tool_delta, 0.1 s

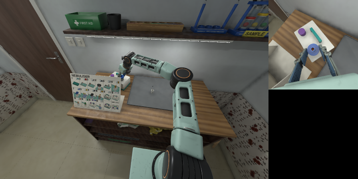R -121 530 701, -33 85 40, 77 0 64, 48. Base. Camera 690, 0 72 70, 100 0 0

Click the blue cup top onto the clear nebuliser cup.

R493500512501497500490 B500500500
